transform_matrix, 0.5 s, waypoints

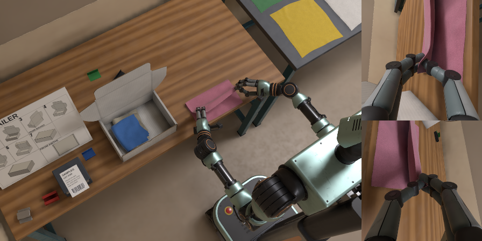R 552 -108 864, 69 61 -39, 50 -1 87, 0, tips 0 -3 145, 12 3 148, -12 5 147. L 547 104 863, 74 -51 -43, -50 0 -86, 0, tips 0 7 146, 12 -2 146, -12 -5 148. Base. Camera 76 652 2476, 28 -25 -93, -56 -83 6
right matrix: -0.523 0.496 0.693 0.552 0.794 -0.012 0.608 -0.108 0.310 0.868 -0.388 0.864; gripper: 0.000; thumb: 0.000 -0.003 0.145; index: 0.012 0.003 0.148; middle: -0.012 0.005 0.147
left matrix: -0.440 -0.502 0.745 0.547 -0.862 0.003 -0.507 0.104 0.252 -0.865 -0.434 0.863; gripper: 0.000; thumb: 0.000 0.007 0.146; index: 0.012 -0.002 0.146; middle: -0.012 -0.005 0.148
base: 0.000 0.000 0.000

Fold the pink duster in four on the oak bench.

right matrix: -0.523 0.496 0.693 0.548 0.794 -0.011 0.608 -0.108 0.310 0.868 -0.388 0.860; thumb: 0.000 0.007 0.140; index: 0.012 -0.007 0.143; middle: -0.012 -0.004 0.143
left matrix: -0.440 -0.502 0.745 0.544 -0.862 0.004 -0.507 0.104 0.251 -0.865 -0.435 0.859; thumb: 0.000 -0.016 0.132; index: 0.012 0.013 0.137; middle: -0.012 0.015 0.137
